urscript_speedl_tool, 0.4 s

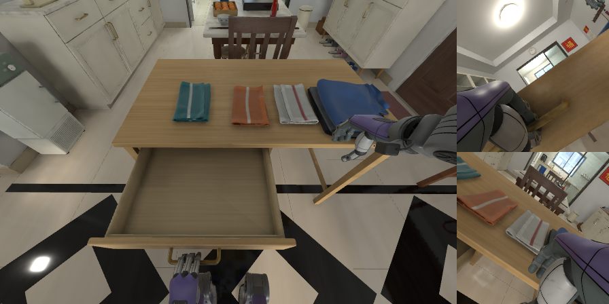R 306 340 259, 0 100 9, 1 -9 100, 46, tips 15 16 125, 21 77 126, 4 77 126, -13 78 121. L -92 552 12, 1 70 72, 1 71 -70, 0, tips 16 -43 121, 22 -56 126, 5 -48 123, -13 -52 122. Base. Head 0 54. Camera 1214, 0 81 58, 100 0 0

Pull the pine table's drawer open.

speedl(in_tool([0.000, 0.000, 0.000, 0.00, 0.00, 0.00]), a=5) # right
rq_move(133) # right
set_thumb([0.000, 0.000, 0.000]) # right
set_index([0.000, 0.000, 0.000]) # right
set_middle([0.000, 0.000, 0.000]) # right
set_ring([0.000, 0.000, 0.000]) # right
speedl(in_tool([0.002, 0.002, -0.009, -0.04, -0.01, 0.01]), a=5) # left
rq_move(231) # left
set_thumb([-0.002, 0.020, 0.006]) # left
set_index([0.000, -0.010, 0.000]) # left
set_middle([-0.002, -0.022, 0.005]) # left
set_ring([0.000, -0.019, 0.000]) # left
set_base([0.000, 0.000, 0.000])
set_head([0.00, 0.00])
